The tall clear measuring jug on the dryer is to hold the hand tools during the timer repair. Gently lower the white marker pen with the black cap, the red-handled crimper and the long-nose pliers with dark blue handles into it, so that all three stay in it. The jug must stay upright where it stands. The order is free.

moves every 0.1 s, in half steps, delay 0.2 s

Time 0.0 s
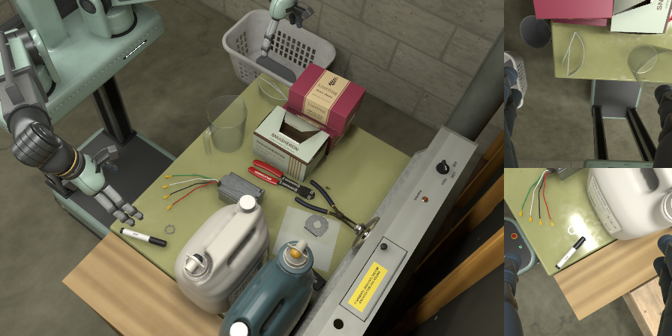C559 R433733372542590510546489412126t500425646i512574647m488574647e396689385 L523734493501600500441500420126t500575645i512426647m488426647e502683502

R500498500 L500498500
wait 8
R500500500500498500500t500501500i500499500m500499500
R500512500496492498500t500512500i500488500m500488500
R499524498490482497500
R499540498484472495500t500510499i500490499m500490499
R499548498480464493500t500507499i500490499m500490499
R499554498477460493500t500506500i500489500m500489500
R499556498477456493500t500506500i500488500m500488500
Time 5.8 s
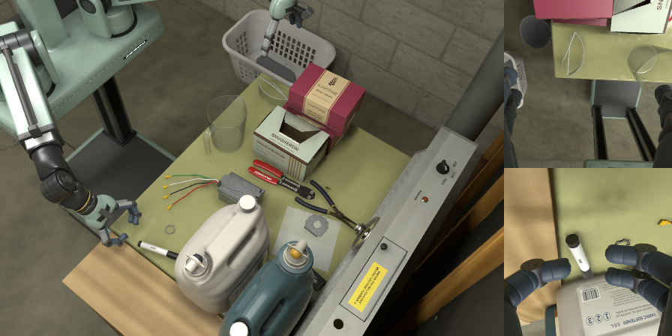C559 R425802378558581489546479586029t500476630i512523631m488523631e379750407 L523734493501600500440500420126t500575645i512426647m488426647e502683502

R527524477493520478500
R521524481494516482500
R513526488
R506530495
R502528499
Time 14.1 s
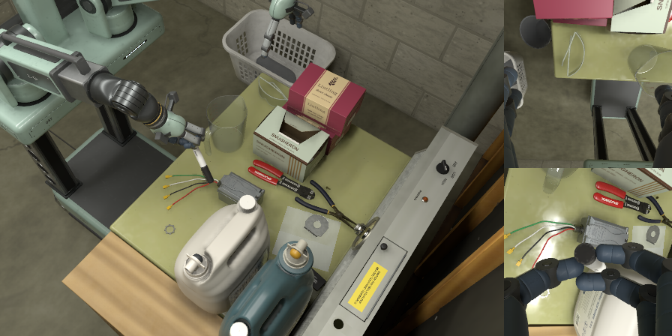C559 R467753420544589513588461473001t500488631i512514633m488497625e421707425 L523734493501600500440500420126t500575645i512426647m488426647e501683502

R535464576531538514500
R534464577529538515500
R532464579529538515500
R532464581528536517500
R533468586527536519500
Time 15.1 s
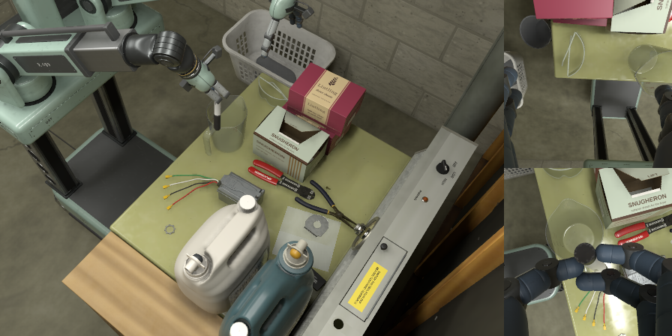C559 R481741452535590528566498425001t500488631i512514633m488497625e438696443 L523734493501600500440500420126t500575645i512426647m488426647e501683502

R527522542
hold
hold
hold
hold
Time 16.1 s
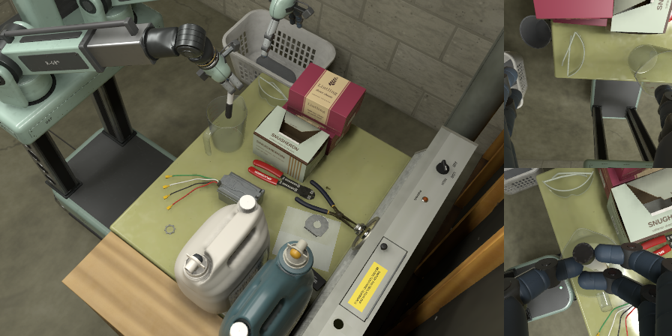C559 R490752465534589529561503420002t500487632i512513633m488498627e446705453 L523734493501600500440500420126t500575645i512426647m488426647e502683502

R501598502
R500590500
R500578500
R500564500
R497552500
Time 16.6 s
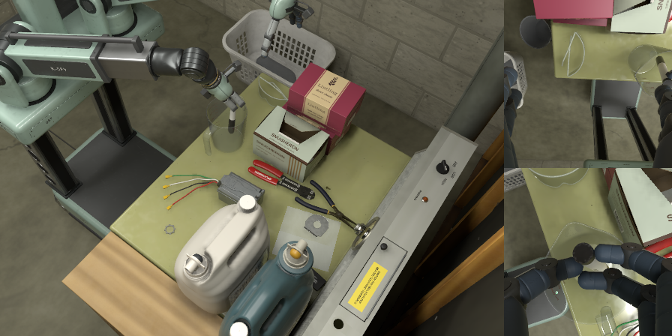C559 R490771466535589528560502420002t500487632i512513633m488498627e445721454 L523734493501600500440500420126t500575645i512426647m488426647e502683502

R497542500
R497534500
R499528498
R499522498
R500514500
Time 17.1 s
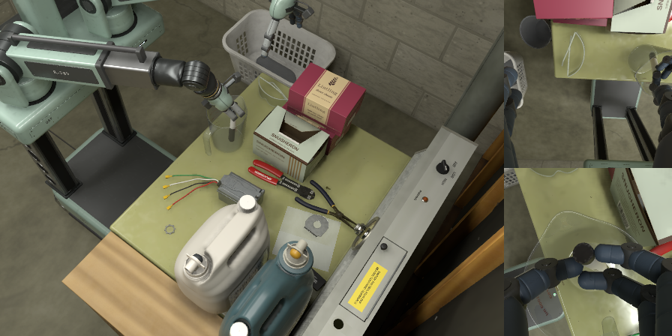C559 R490780466535589528560502420002t500487632i512513633m488498627e445727454 L523734493501600500440500420126t500575645i512426647m488426647e502683502

hold
hold
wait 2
Rt500505498i500490495
Rt500501500i500499500
R499498498t500498500i500502500m500502500
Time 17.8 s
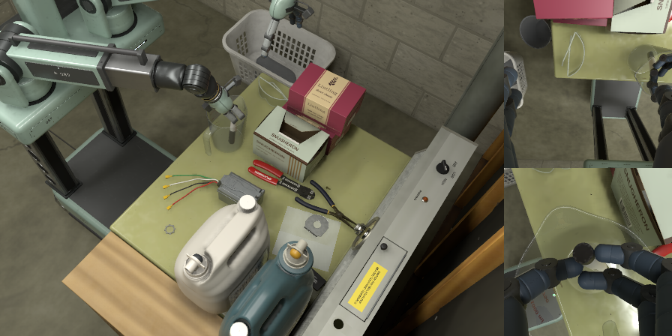C559 R490782466535589528560502420002t500487632i512513633m488498627e445730455 L523734493501600500440500420126t500575645i512426647m488426647e502683502

Rt500495499i500505499m500505500
Rt500490499i500510499m500516502
Rt500493498i500506498m500517502
Rt500497498i500502498m500514502
Rt500501499m500508502
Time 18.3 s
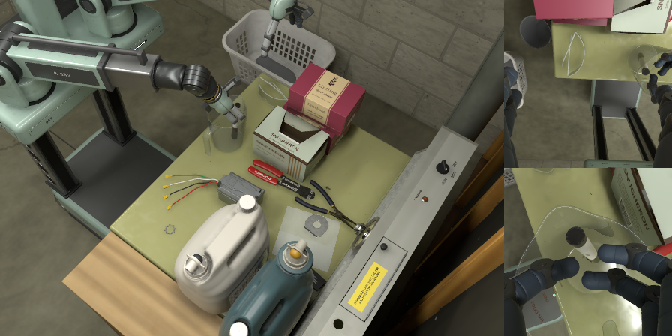C559 R490782466535589528560502420017t500480631i512520632m488508628e445730454 L523734493501600500440500420126t500575645i512426647m488426647e502683502

hold
Rt500501500i500499500
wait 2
R496490498
R492476493
R487458490
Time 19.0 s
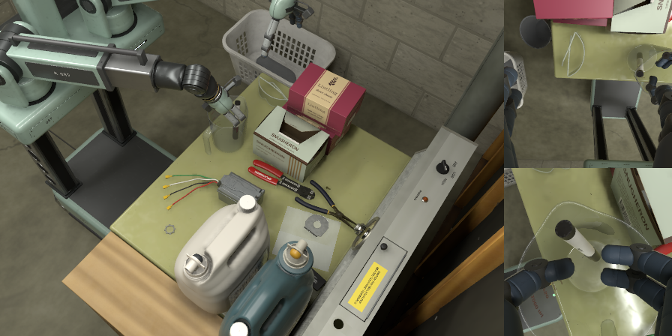C559 R490782466535589528560502420022t500480630i512519631m488518630e445730454 L523734493501600500440500420126t500575645i512426647m488426647e502683502

R483442485
R481426485
R483414485
R483406488
R487406490
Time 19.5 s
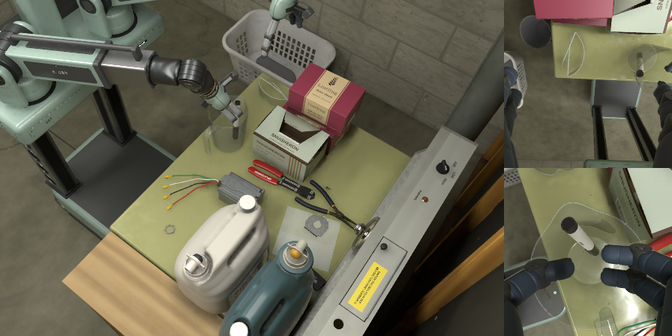C559 R488773464535589528560502420022t500480630i512519631m488519630e442721453 L523734493501600500440500420126t500575645i512426647m488426647e502683502

R490422493
R494450495
hold
hold
hold
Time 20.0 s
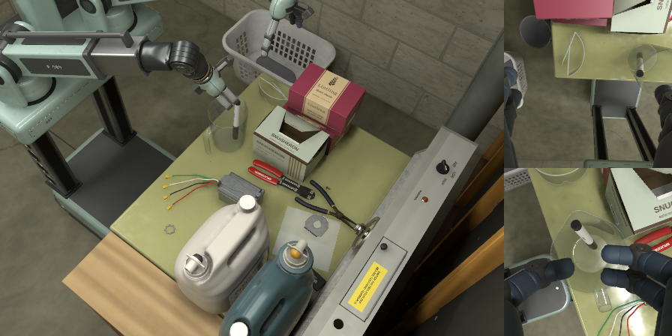C559 R486758462535589528560501420022t500480630i512519631m488519630e441710451 L523734493501600500440500420126t500575645i512426647m488426647e502683502

hold
R505502494494490499500t500489500i500512500m500512500
R510508487490482497500t500484505i500518508m500519508
R517512479485470497500t500484508
R521516474479464496500i500509506m500510506
R523518470476458495500
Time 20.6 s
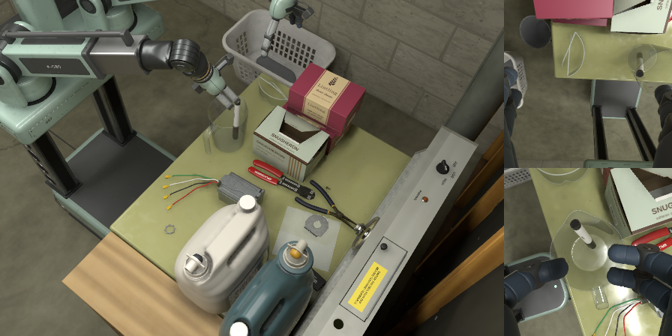C559 R486758461534590527564499423047t500468633i512532635m488532635e443710450 L523734493501600500440500420126t500575645i512426647m488426647e502683502

R523520470476456495500
R523520470476454495500i500501500
R524520469478454497500
R524522469478454497500
R523522467478454497500
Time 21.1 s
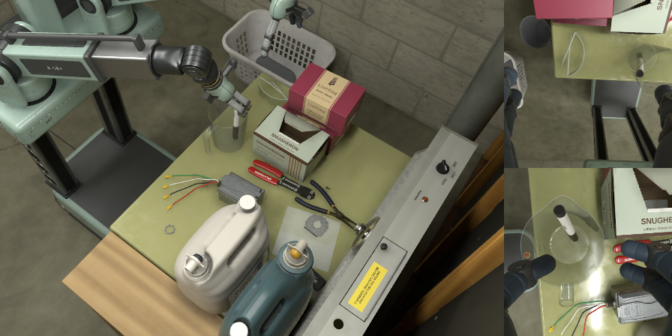C559 R490762456530593523581488443059t500461638i512537639m488538639e449711448 L523734493501600500440500420126t500575645i512426647m488426647e501683502

R521522469478454497500
R521520469479454499500
R523520470480454500500
R523522470480454500500
R521522469480452500500
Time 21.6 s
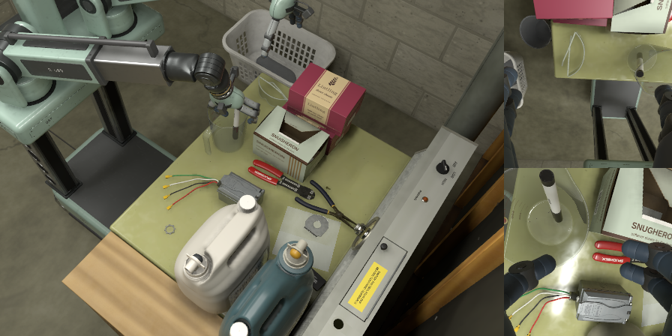C559 R495767449525595517595479477059t500461638i512538639m488538639e458714445 L523734493501600500440500420126t500575645i512426647m488426647e502683502

R521522469480452500500
R521522469481452502500
R520522470484452502500
R520522470484452502500
R520522470484452502500
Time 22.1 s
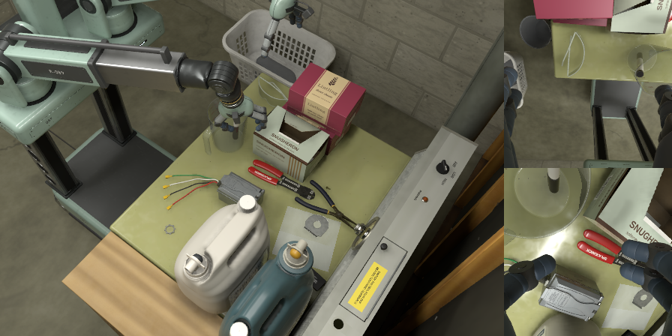C559 R500771443519597512597479512059t500461638i512538639m488538639e465717442 L523734493501600500440500420126t500575645i512426647m488426647e502683502

R520522470484452502500
R520522470484452505500
R520522470486452505500
R519522468486452505500
R519524468486450505500
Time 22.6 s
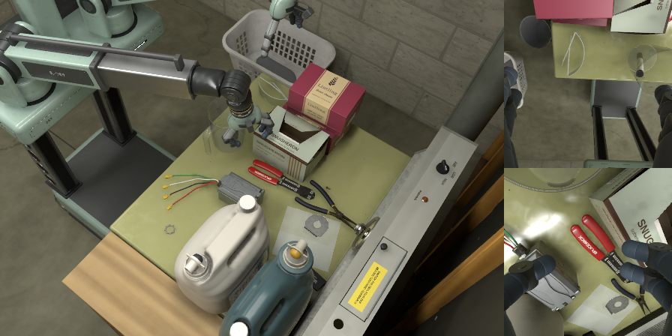C559 R504776437514599507588484545059t500461638i512538639m488538639e472720439 L523734493501600500440500420126t500575645i512426647m488426647e501683502

R519524468486450505500
R519526468488450507500
R518530471488452507500
R515542473490458507500
R513554478492464506500
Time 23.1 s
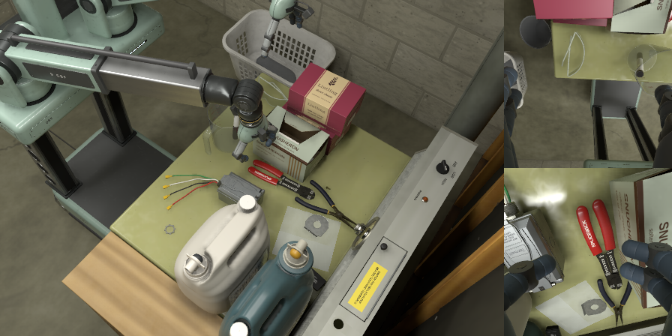C559 R508781430509600502568493573059t500461638i512538639m488538639e479724436 L523734493501600500440500420126t500575645i512426647m488426647e501683502

R509562483494474505500
R507562490495482504500
R509544506
R516528521
R519520528
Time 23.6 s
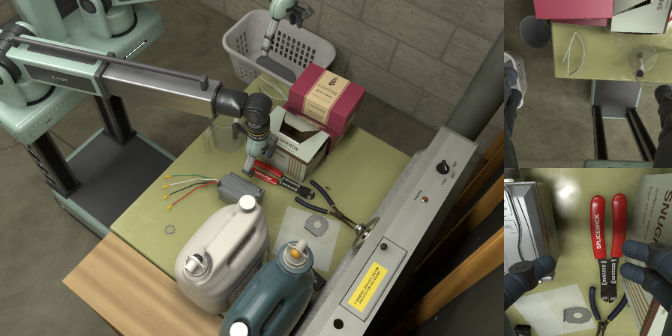C559 R510791426505600498552499586059t500461638i512538639m488538639e483732435 L523734493501600500440500420126t500575645i512426647m488426647e502683502

R517522529500500497500
R513528530
R510530530
R501528527m500502500
R491522524500500503500
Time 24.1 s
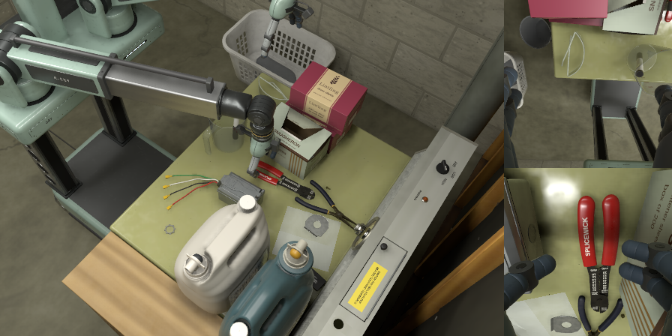C559 R513797431505600498550499586059t500461638i512538639m488537639e485737439 L523734493501600500440500420126t500575645i512426647m488426647e501683502

R488514517m500502500
R491506512
hold
hold
hold
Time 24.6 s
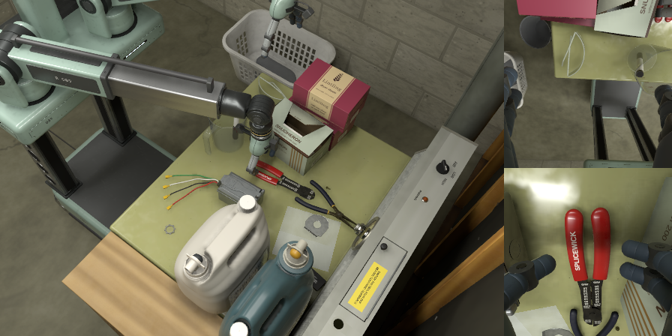C559 R512801435505600499550499586059t500461638i512538639m488538639e485740442 L523734493501600500441500420126t500575645i512426647m488426647e502683502

hold
R498518501
R498538501
R498550501
R500548500
R500540500
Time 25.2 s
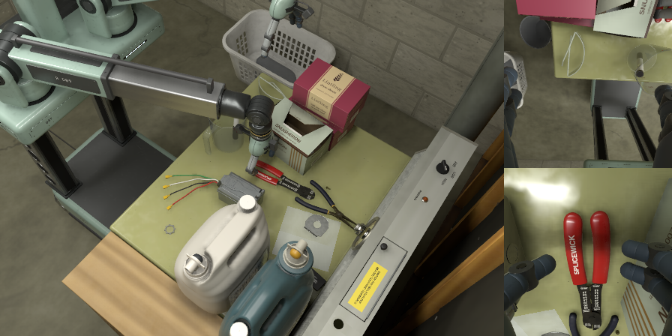C559 R512805435505600499550499586060t500461638i512538639m488538639e485744442 L523734493501600500440500420126t500575645i512426647m488426647e502683502

R500534500
hold
R497510500
hold
hold
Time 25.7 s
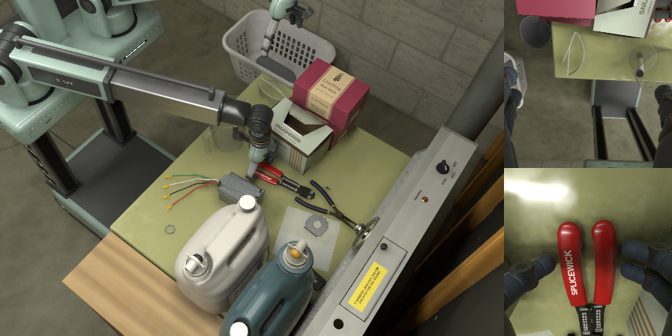C559 R512812435505600499550499586060t500461638i512538639m488538639e485749442 L523734493501600500440500420126t500575645i512426647m488426647e502683502

R500504500t500504495i500495493m500495493
R500506500t500504493
R500506500i500496493m500495493
Rt500501497i500496497m500496497
Ri500495499m500495499
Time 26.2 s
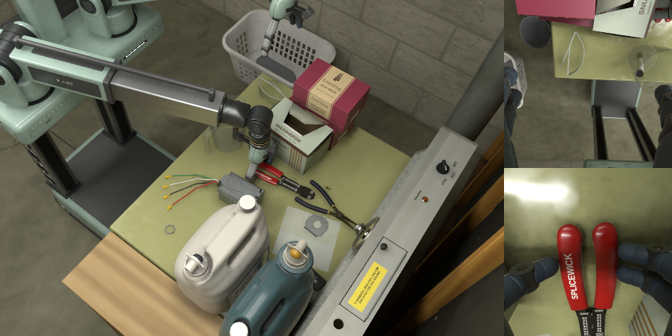C559 R512813435505600498550499586050t500465632i512533633m488533633e485750442 L523734493501600500440500420126t500575645i512426647m488426647e502683502

Rt500502499m500501500
Rt500503499i500495500
Rt500503501i500497499m500497499
Rt500504501i500496498m500495498
Rt500505500i500495498m500494499
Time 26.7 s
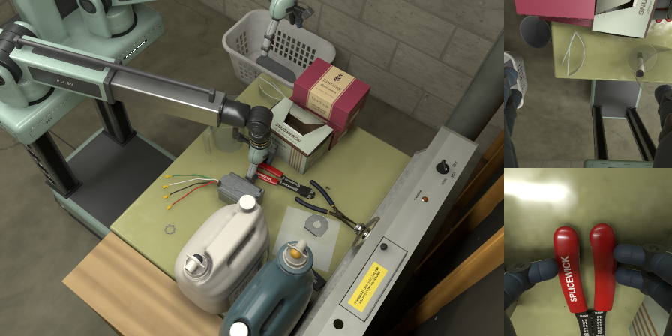C559 R512813435505600498550499586047t500466630i512529631m488531631e485750442 L523734493501600500440500420126t500575645i512426647m488426647e502683502

Rt500506499i500495498
Rt500506498m500494499
Rt500507498i500494498
R500496500t500508497m500493498
hold
R500494500t500509497i500493497
hold
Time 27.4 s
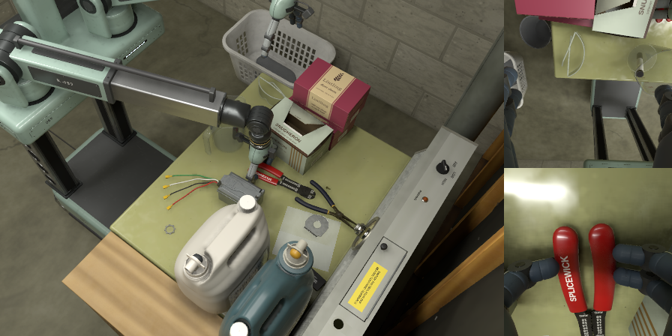C559 R512813435505600498550499586046t500466632i512529631m488530631e485750442 L523734493501600500440500420126t500575645i512426647m488426647e502683502

R497494500t500510497i500492497m500492498
R497492500
R497490500t500511496i500491497m500491498
R500490500
R500490500t500513495i500490496m500490497
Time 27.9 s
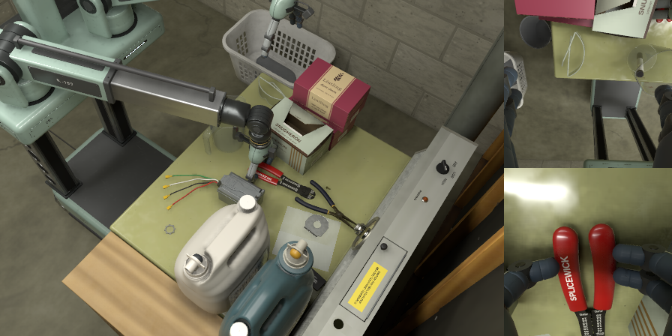C559 R512812435505600498550499586046t500466632i512529631m488530631e485750442 L523734493501600500440500420126t500575645i512426647m488426647e502683502

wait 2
Rt500514494i500489495m500489496
hold
R497496500t500516494i500488495
hold
Rt500517493i500487495m500488496
hold
R497496500
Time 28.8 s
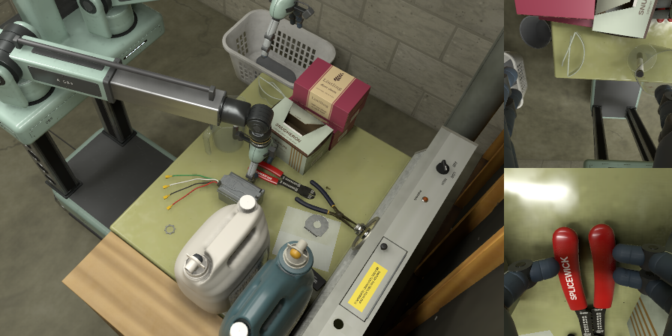C559 R512811435504600498550499586046t500466632i512529631m488530631e485749442 L523734493501600500440500420126t500575645i512426647m488426647e502683502

Rt500518492i500486494m500486496
hold
R499496498t500519491i500485493m500486495
hold
Rt500520490i500484493m500485495
hold
R498492501t500521489i500483492m500484494
R498484501
R500472500t500522489i500482492m500483494
R500462500
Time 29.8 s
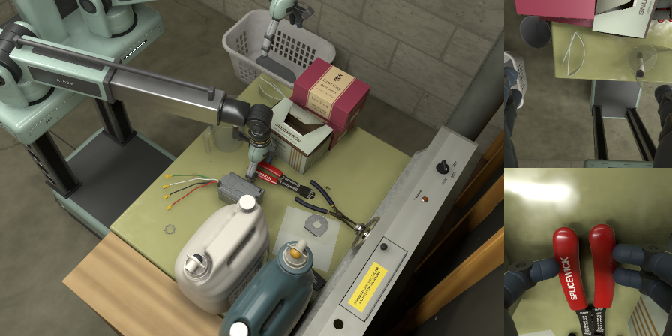C559 R511811435504600498550499586046t500466632i512529631m488530631e484749442 L523734493501600500440500420126t500575645i512426647m488426647e502683502

R500450500
R500440500500502497500
R497424502502506496500
R496406505505512494500
R494400512508520491500
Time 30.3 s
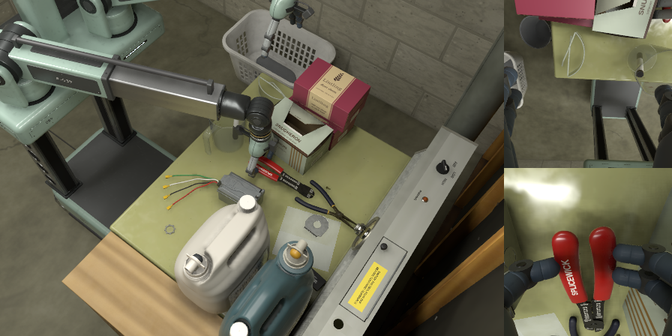C559 R512803435505600498551499586045t500467632i512529632m488529631e484743442 L523734493501600500440500420126t500575645i512426647m488426647e502683502

R493406518513528488500t500516492i500476489m500497499
R493420523518536484500
R492434526522540483500
R491440527522540483500
R491444527523540485500
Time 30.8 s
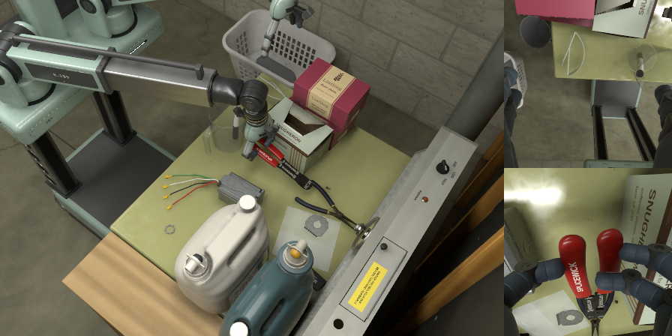C559 R511784439514599506566487574035t500472630i512534633m488513625e478726442 L523734493501600500440500420126t500575645i512426647m488426647e502683502

R491442527523540485500
R489442526526540485500
R488442527528540487500
R488440527528540487500i500475488
R488440527529538488500
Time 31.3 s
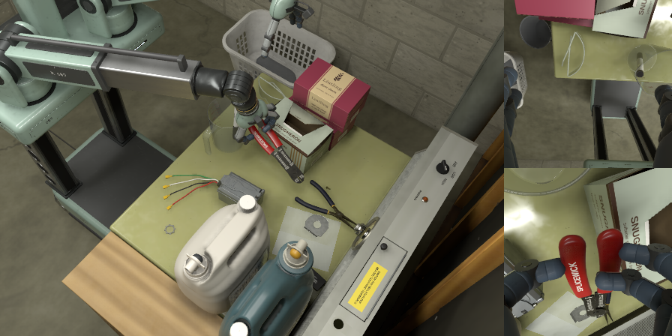C559 R509774445527595517581469550035t500472630i512534633m488513625e469719441 L523734493501600500440500420126t500575645i512426647m488426647e502683502

R488438527530538490500
R485438527532536489500
R485438527533536490500
R482438526533536490500
R482436526534536492500
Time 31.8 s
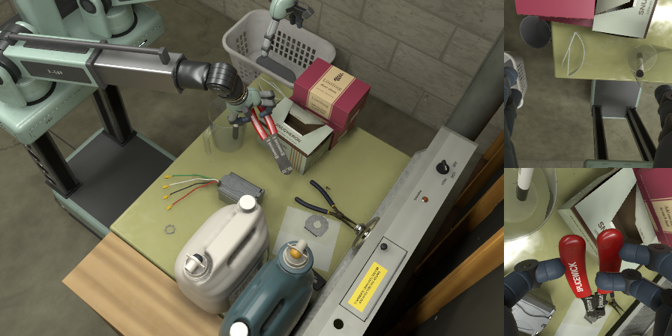C559 R507762450539588528587455519035t500471630i512534633m488513625e460713441 L523734493501600500440500420126t500575645i512426647m488426647e502683502

R482436526535534493500
R482434526535534493500
R481434527536532495500
R478434527536532495500
R477432525539530495500
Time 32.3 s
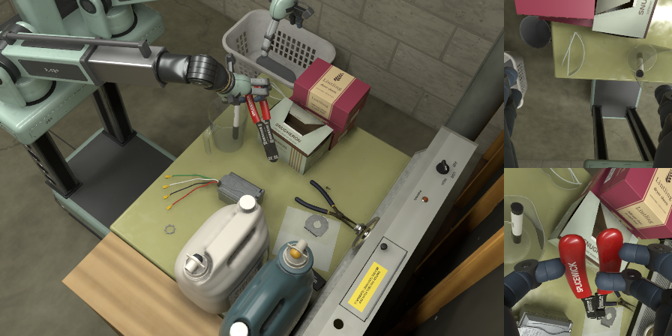C559 R504749456551578537586450487035t500471630i512534633m488513625e451708441 L523734493501600500440500420126t500575645i512426647m488426647e502683502

R477432525539530495500
R475432524540528497500
R474432525540528497500
R471434525542526498500
R471432525542524498500
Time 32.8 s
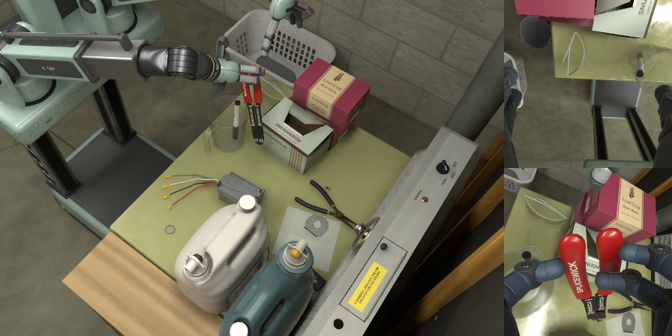C559 R500736461561566545579456457035t500472630i512534633m488513625e441704442 L523734493501600500440500420126t500575645i512426647m488426647e502683502

R469432526543524500500
R468432524546522500500t500515493i500474487
R467436525546520500500
R465444524546520500500
R469472521541516501500t500519490i500470486m500495500
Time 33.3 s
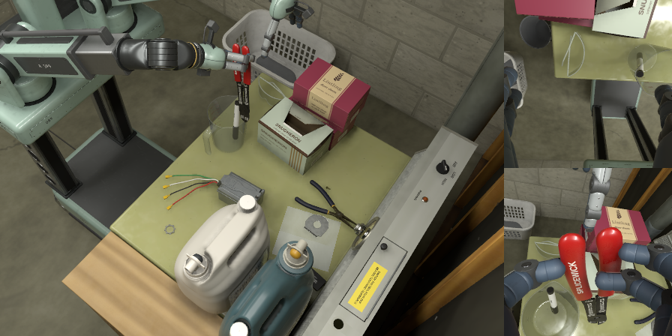C559 R494723466569551551570473433035t500471630i512533633m488513625e431701443 L523734493501600500440500420126t500575645i512426647m488426647e502683502

R473516518534512502500
R481552512524508502500
R488572507
R491562502
hold
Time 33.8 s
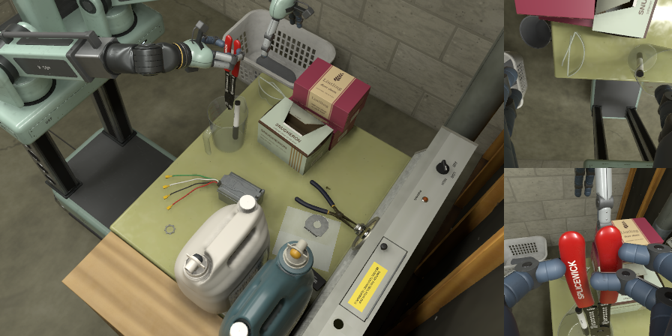C559 R490725470573540556564490424032t500472630i512533633m488509625e424709445 L523734493501600500440500420126t500575645i512426647m488426647e502683502

R497516500
R499502498500500500500
hold
R500498500
R500502500500502503500
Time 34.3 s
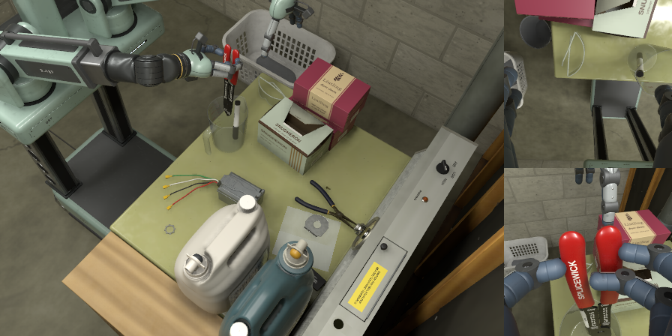C559 R489731470573539556564491423031t500472630i512533633m488508625e423714445 L523734493501600500440500420126t500575645i512426647m488426647e502683502

R500520500500504510500
R500544500499506518500
R501574502499506521500
R501594502499504518500i500469485
R498606501
R497608500
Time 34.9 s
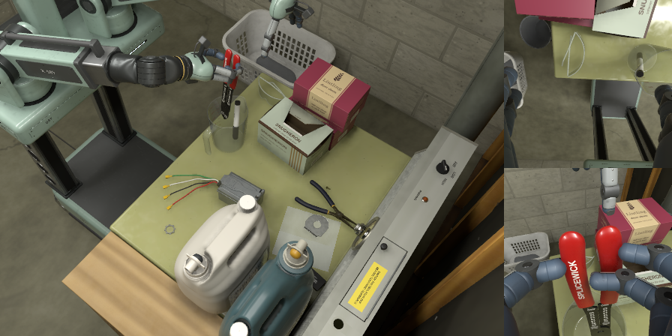C559 R490738470571546554562496422031t500472630i512533633m488508625e424718446 L523734493501600500440500420126t500575645i512426647m488426647e502683502

R497598500
R499586498
R499570498
R499560498
R497546500
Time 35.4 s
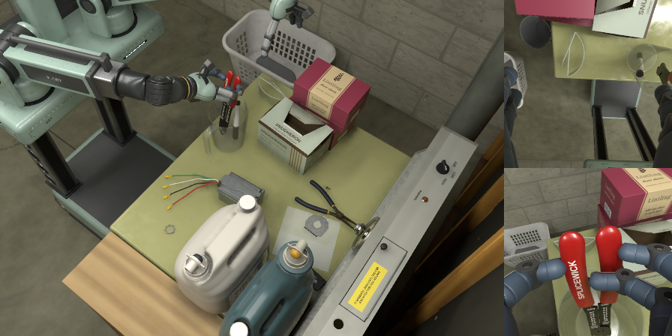C559 R490757470570548553562498421031t500472630i512533633m488508625e424730447 L523734493501600500440500420126t500575645i512426647m488426647e502683502

R497538500
R497530500
R497524500
R500514500
R500506500
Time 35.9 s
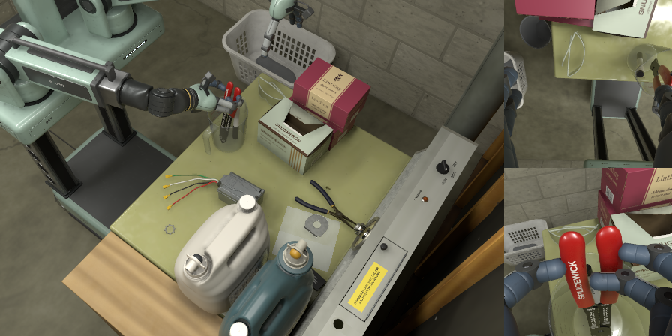C559 R490768470570548553562498421031t500472630i512533633m488508625e424739447 L523734493501600500440500420126t500575645i512426647m488426647e502683502

hold
hold
hold
Rt500514495i500477490
Rt500505498i500491497
Rt500499500i500501502m500501500
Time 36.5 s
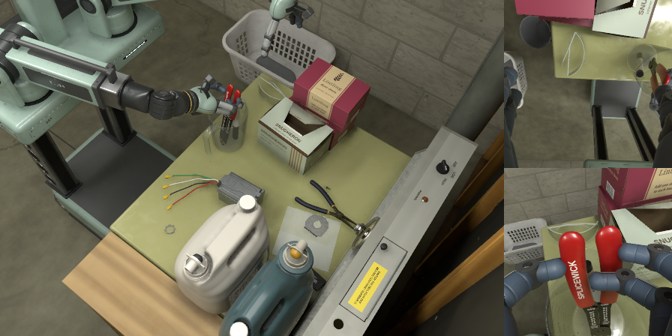C559 R490769470570548553562498421031t500472630i512533633m488508625e424740447 L523734493501600500440500420126t500575645i512426647m488426647e502683502

Rt500497499i500503505m500503500
Rt500494500i500505508m500506501
Rt500491504i500512512m500525513
Rt500489509i500508509m500523512
Rt500493508i500502503
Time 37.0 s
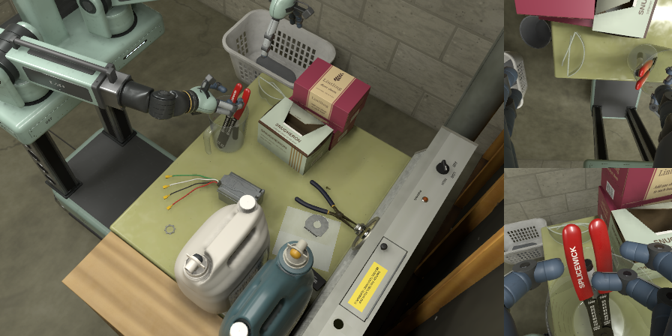C559 R490769470570548553562498421041t500468630i512538639m488513626e424740447 L523734493501600500440500420126t500575645i512426647m488426647e502683502

Ri500494495m500511504
Rt500500501m500507503
hold
hold
hold
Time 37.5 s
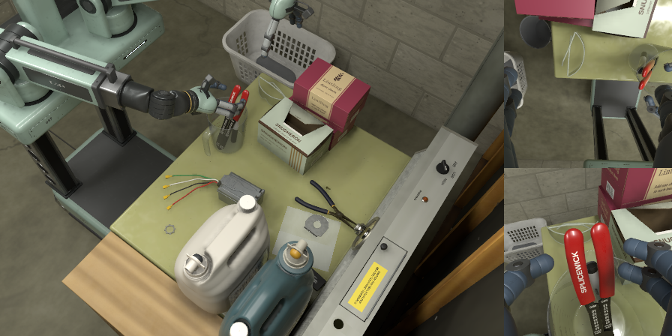C559 R490769470570548553562498421062t500459640i512539641m488538640e424740447 L523734493501600500440500420126t500575645i512426647m488426647e502683502

hold
R498498497
R490490493
R481480485
R470468477
R465456474
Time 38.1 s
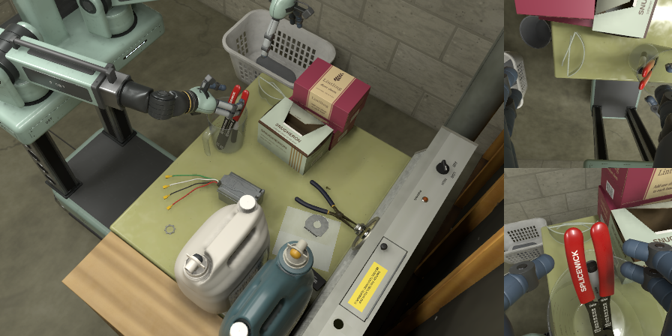C559 R489769470570548553562498421062t500460639i512539640m488538640e424740447 L523734493501600500440500420126t500575645i512426647m488426647e502683502

R464440472
R465428474501500502500
R471420479
R477424483
R484444489
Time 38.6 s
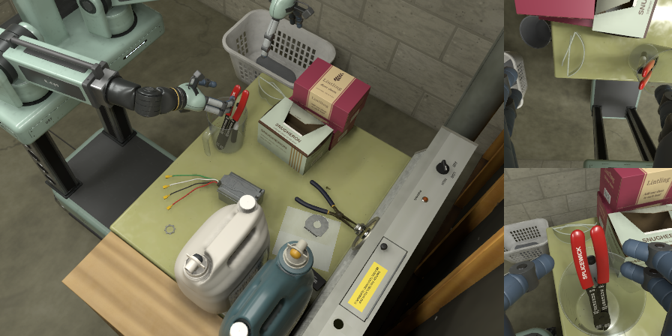C559 R482759465570549553561498421062t500460639i512539640m488538640e418733443 L523734493501600500440500420126t500575645i512426647m488426647e502683502

hold
hold
hold
hold
hold
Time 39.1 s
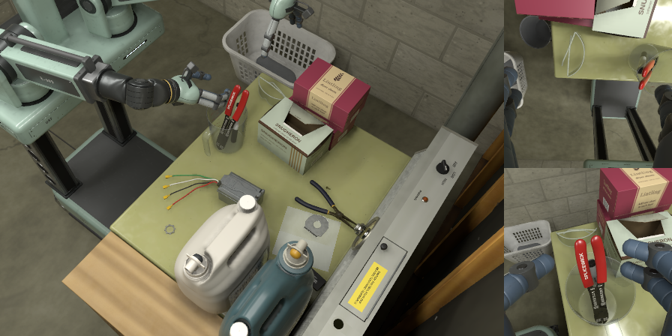C559 R480750463569549553562498421062t500460639i512539640m488538640e416725442 L523734493501600500440500420126t500575645i512426647m488426647e502683502

R500498500
hold
R503498500
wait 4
R515510486498506507500t500506495i500488490m500489491
R533524470497514512500t500512491
R552540453494522522500i500490493m500490493
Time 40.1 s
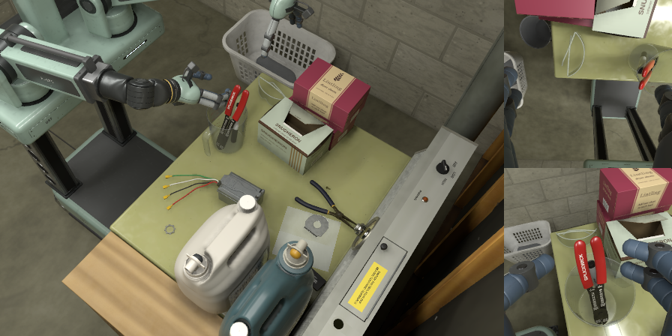C559 R481750463569549553561499421057t500461638i512535638m488535638e416725441 L523734493501600500440500420126t500575645i512426647m488426647e502683502

R565550440492528526500t500506495i500493497m500493497
R573554431491534527500t500503498i500494499m500494499
R579556425489536528500t500503500i500495500m500495500
R581554421488540527500t500507500m500496500
R583552417487540525500t500507499i500499499m500498499
